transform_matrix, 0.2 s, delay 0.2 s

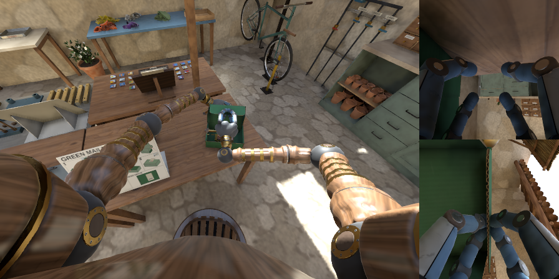R 727 -37 1022, 100 1 9, -6 -71 70, 3, tips 0 -11 177, 11 1 176, 1 11 177, -10 -2 176. L 840 -60 863, -1 -74 -67, 71 47 -53, 60, tips 0 40 179, 39 0 179, 0 -40 178, -39 0 179. Base. Camera 109 7 1626, 56 6 -83, 10 -99 0
right matrix: -0.070 -0.060 0.996 0.727 0.703 -0.711 0.007 -0.037 0.708 0.700 0.093 1.022; gripper: 0.003; thumb: 0.000 -0.011 0.177; index: 0.011 0.001 0.176; middle: 0.001 0.011 0.177; ring: -0.010 -0.002 0.176
left matrix: -0.703 0.711 -0.010 0.840 0.480 0.465 -0.743 -0.060 -0.524 -0.528 -0.669 0.863; gripper: 0.060; thumb: 0.000 0.040 0.179; index: 0.039 0.000 0.179; middle: 0.000 -0.040 0.178; ring: -0.039 0.000 0.179
base: 0.000 0.000 0.000

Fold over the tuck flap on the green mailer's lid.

right matrix: -0.177 -0.168 0.970 0.729 0.708 -0.707 0.007 -0.037 0.684 0.687 0.244 1.000; gripper: 0.000; thumb: 0.000 0.008 0.163; index: -0.013 -0.002 0.159; middle: -0.002 -0.015 0.159; ring: 0.015 0.000 0.157
left matrix: -0.704 0.711 -0.011 0.840 0.481 0.465 -0.743 -0.060 -0.523 -0.528 -0.669 0.864; index: 0.040 0.000 0.179; middle: 0.000 -0.040 0.179
